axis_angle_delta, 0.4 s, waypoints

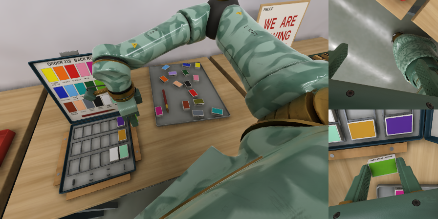R 422 -114 65, -1 -2 -100, 96 -28 -1, 43. L 324 404 193, 0 0 -100, 0 -100 0, 110. Base. Head -39 53. Camera 162 -47 436, 47 -38 -80, -63 -78 0

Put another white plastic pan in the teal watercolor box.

right position: 0.6 7.9 -0.9; rotation: 0.06 -0.06 -1.00 6.2; gripper: 3.0
left position: 0.0 0.0 0.0; rotation: -1.00 -0.04 0.06 0.1
base: 0.0 0.0 0.0
head: 0.2 0.0
